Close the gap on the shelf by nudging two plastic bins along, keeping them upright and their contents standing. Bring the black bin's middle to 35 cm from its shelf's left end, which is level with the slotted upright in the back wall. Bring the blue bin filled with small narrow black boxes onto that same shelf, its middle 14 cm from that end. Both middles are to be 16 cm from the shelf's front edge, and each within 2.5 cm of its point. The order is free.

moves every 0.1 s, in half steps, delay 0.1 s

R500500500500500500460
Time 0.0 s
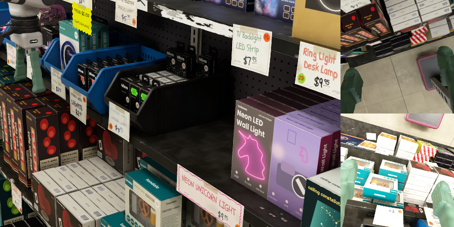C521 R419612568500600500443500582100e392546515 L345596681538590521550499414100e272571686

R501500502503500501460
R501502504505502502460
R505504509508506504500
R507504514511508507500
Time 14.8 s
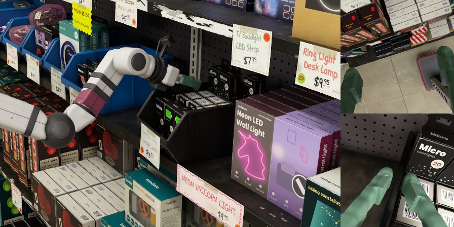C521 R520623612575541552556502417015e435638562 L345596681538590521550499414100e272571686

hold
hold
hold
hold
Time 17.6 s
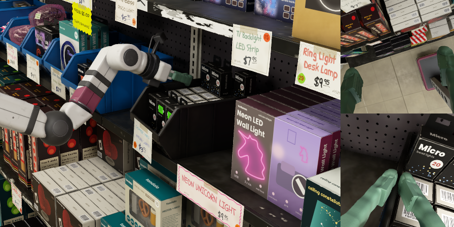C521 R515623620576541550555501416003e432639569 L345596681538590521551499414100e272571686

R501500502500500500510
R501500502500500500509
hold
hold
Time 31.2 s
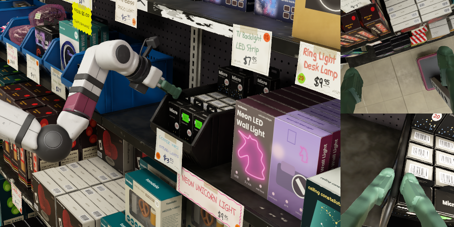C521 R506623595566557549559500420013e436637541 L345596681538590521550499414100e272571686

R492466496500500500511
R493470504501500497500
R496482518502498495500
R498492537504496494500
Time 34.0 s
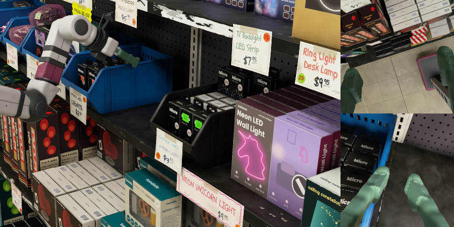C521 R475619653568555549558501418024e410638601 L345596681538590521550499414100e272571686

R480500522
R490508514
R498520507
R505526502
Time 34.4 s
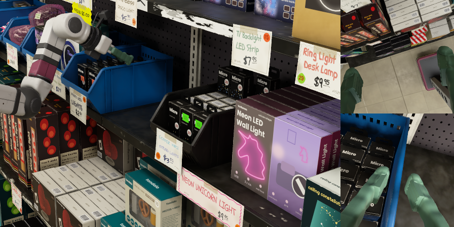C521 R471620657568555549558500418024e406637605 L345596681538590521550499414100e272571686

R505528502500500500492
R503524501
R501518502
R500510500
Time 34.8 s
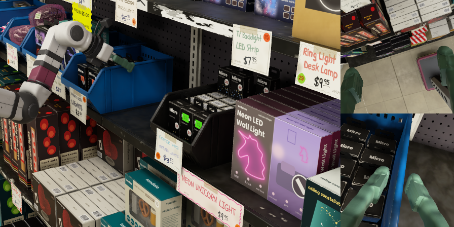C521 R472626658568555549558500418024e404640604 L345596681538590521550499414100e272571686

hold
hold
hold
hold
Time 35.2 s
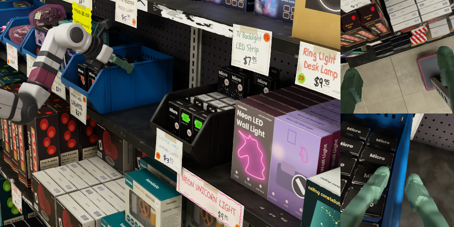C521 R472626658568555549558501418021e403641604 L345596681538590521550499414100e272571686

R502502499500500500483
hold
hold
hold
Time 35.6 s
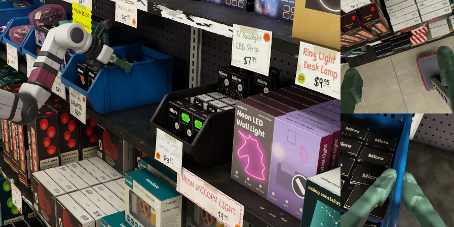C521 R472626658568555549558501418004e403641604 L345596681538590521550499414100e272571686

hold
hold
hold
hold
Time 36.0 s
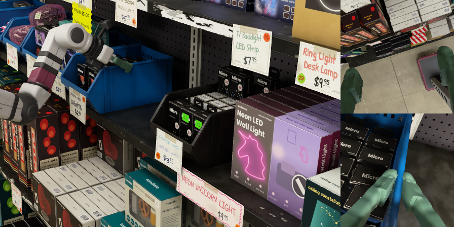C521 R472626658568555549558501418003e403641604 L345596681538590521550499414100e272571686

R500498500
R501492497
R504488494
R509488489
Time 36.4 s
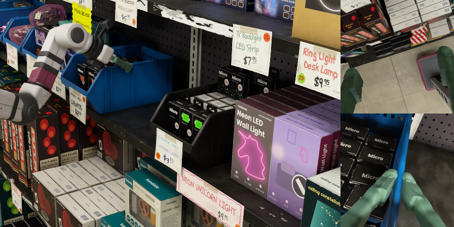C521 R472626658568555549558501418003e404641604 L345596681538590521550499414100e272571686

R514490480
R521492469503504501500
R524490464
R526492464
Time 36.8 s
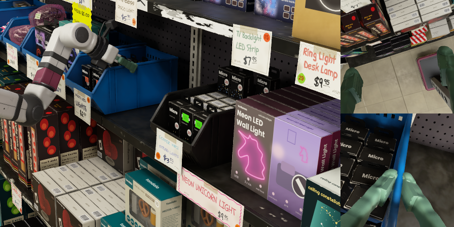C521 R477625653569555548557500418003e407640602 L345596681538590521550499414100e272571686

R526496466
R525500468
R524502466
R526502466
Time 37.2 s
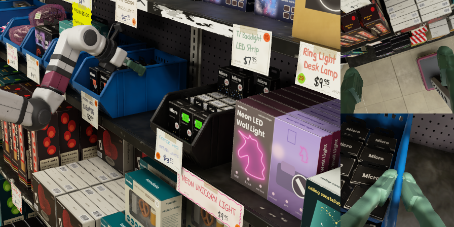C521 R483626646568555548557501418003e413641596 L345596681538590521550499414100e272571686

R526502466
R525500468
R520498472
R514498480
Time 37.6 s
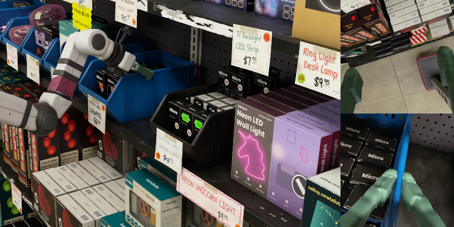C521 R489626639568555548557502418003e419642590 L345596681538590521550499414100e272571686

R507498489
hold
hold
hold
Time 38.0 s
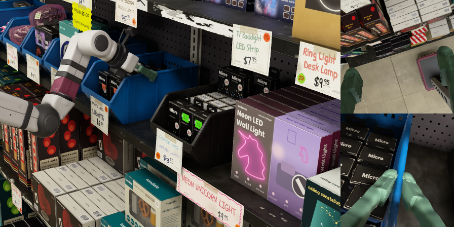C521 R491626637568555548557501418003e421642588 L345596681538590521550499414100e272571686

hold
hold
hold
hold
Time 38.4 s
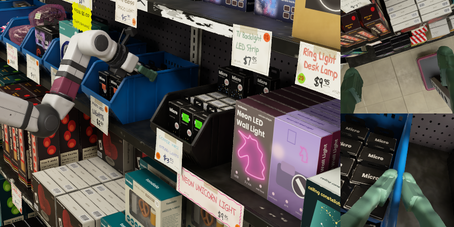C521 R491626637568555548557501418003e420642588 L345596681538590521550499414100e272571686

R496498501
hold
hold
hold
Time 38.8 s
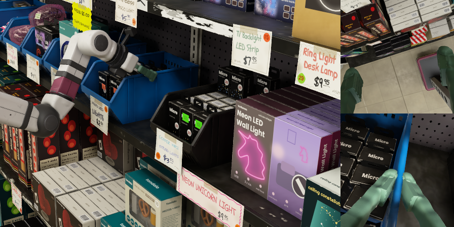C521 R491626637569555548557501418003e420642588 L345596681538590521550499414100e272571686

R501498496
R505498490
R513498483499498498500
R521498476499496498500
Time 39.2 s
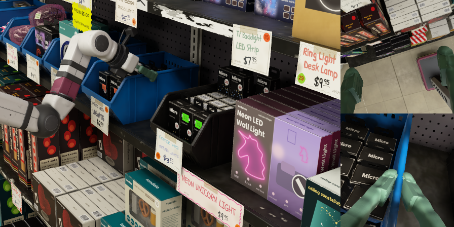C521 R491626637568555548557501418003e421642587 L345596681538590521551499414100e272571686

R529498467
R533498461502498499500
R534498459
R531498462499500498500
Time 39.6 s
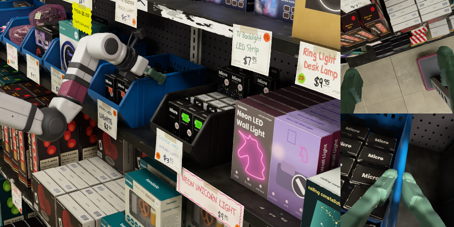C521 R498626630567555550559501419003e426642580 L345596681538590521550499414100e272571686

R527498467
R523498475
R515498482
R508498487
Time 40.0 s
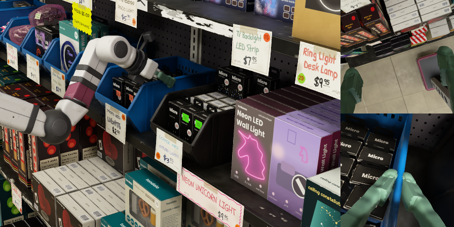C521 R504626623567555550559501419003e431640573 L345596681538590521550499414100e272571686

R504498492
hold
hold
R504498494
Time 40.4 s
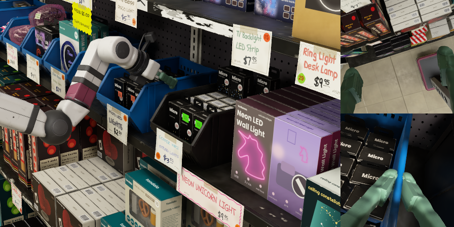C521 R505626622567555550559501419003e431640571 L345596681538590521550499414100e272571686

R509498489
R515498482
R519498476
R522498471
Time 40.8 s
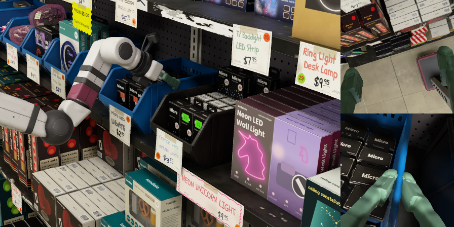C521 R507626620567555550559501420003e432639569 L345596681538590521550499414100e272571686

R523498469
R524498471
R522498473
R517498481
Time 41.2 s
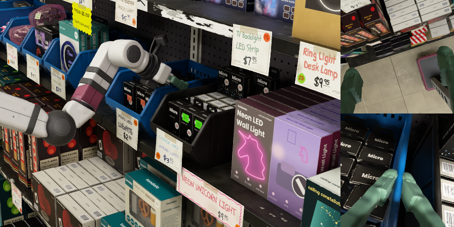C521 R512626614567555550559501419003e435637564 L345596681538590521550499414100e272571686

R509498489
R504498494
hold
R499498498
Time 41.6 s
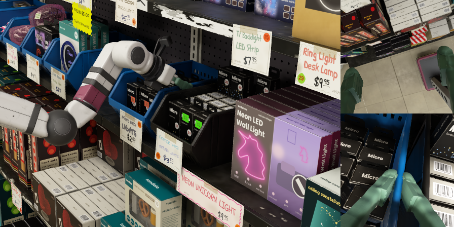C521 R515626611567555550559501419003e436636562 L345596681538590521550499414100e272571686

hold
hold
hold
R498500501500500500510
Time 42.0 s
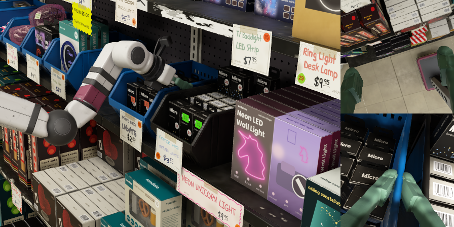C521 R515626611567555550559501419003e436636561 L345596681538590521550499414100e272571686

R496498501500500500507
R494492502
R496482501
R496472499
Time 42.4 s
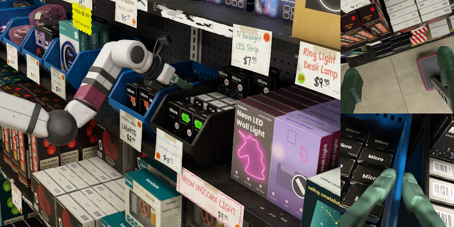C521 R514625612567554550559501419011e436636562 L345596681538590521550499414100e272571686

R492466496
R484470491
R477480483500500500540
R468484475500500500540
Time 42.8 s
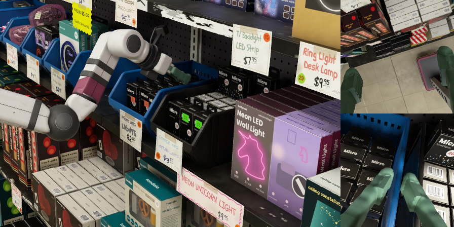C521 R512619610567555550559501419013e438633561 L345596681538590521550499414100e272571686

R457488468501500502540
R445488462501500502540
R436488456500500500540
R431492454500500500540
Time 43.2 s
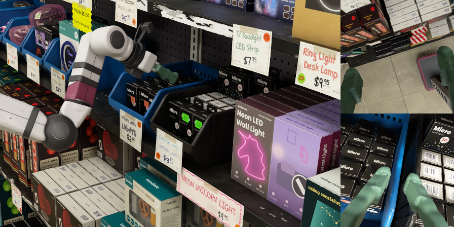C521 R501616603568554550559501419025e437636553 L345596681538590521550499414100e272571686

R431494454501498502540
R436496454499498503532
R441498457
R452500466
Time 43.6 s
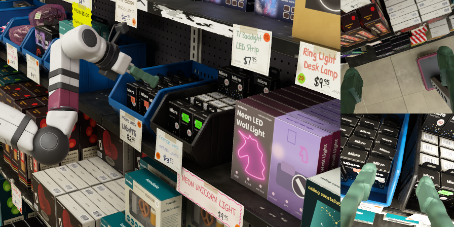C521 R486614592568554550559500419061e436636536 L345596681538590521550499414100e272571686

R462502475
R473502482
R482502489
hold
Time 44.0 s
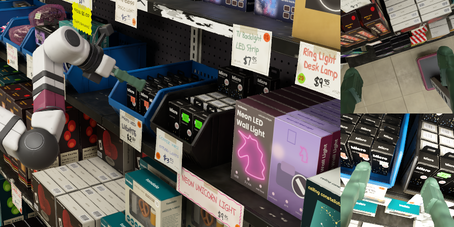C521 R479614587568555550559501419070e433631520 L345596681538590521550499414100e272571686

R498500501
hold
hold
hold
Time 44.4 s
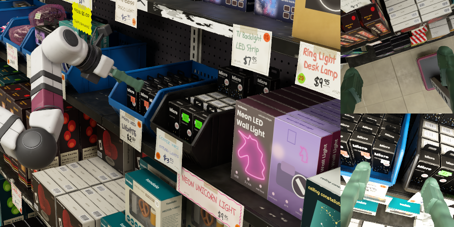C521 R478615587567555550559501419070e432630518 L345596681538590521550499414100e272571686

hold
R501500497
hold
hold
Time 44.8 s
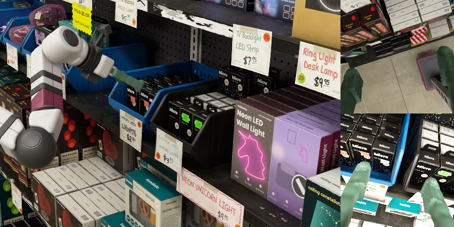C521 R478615587567555550559501419070e432630518 L345596681538590521550499414100e272571686

hold
hold
hold
hold
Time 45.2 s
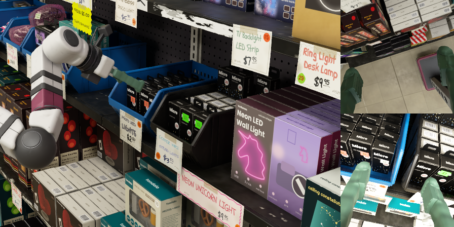C521 R478615587567555550559501419070e432630518 L345596681538590521550499414100e272571686

hold
hold
hold
hold
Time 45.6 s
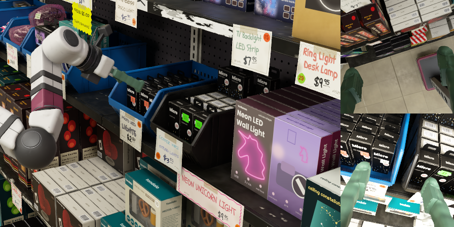C521 R478615587567555550559501419070e432630518 L345596681538590521550499414100e272571686

hold
hold
hold
hold
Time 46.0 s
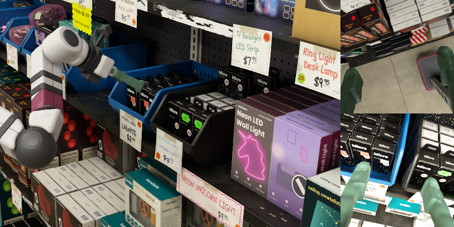C521 R478615587567555550559501419070e432630518 L345596681538590521550499414100e272571686

hold
hold
hold
hold
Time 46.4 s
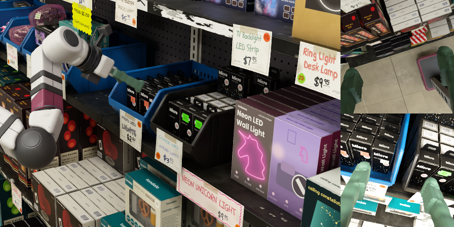C521 R478615587567555550559501419070e432630518 L345596681538590521550499414100e272571686

done
